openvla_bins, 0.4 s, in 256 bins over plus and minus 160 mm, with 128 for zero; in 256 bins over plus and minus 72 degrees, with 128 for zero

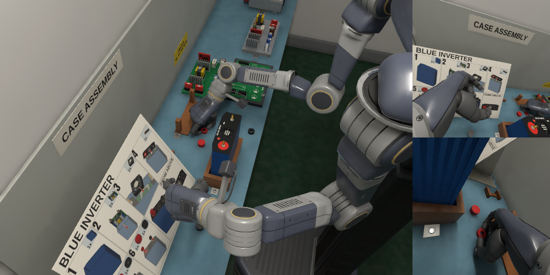R -9 -20 1227, -2 61 79, -81 45 -37, 9, tips 17 30 106, 18 64 107, 6 44 64, -9 41 58, -21 41 52. L -47 103 806, 1 -20 98, 100 3 0, 32, tips 15 -14 124, 15 -79 126, 6 -44 74, -10 -40 66, -22 -39 60. Base. Camera 950, 2 -62 -79

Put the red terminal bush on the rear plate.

129 110 102 128 128 128 0 128 128 128 128 128 128 128 128 127 127 129 127 128 129 127 128 128 128 128 128 128 86 128 128 128 128 128 128 128 128 128 128 128 128 128 128 128 128 128 128
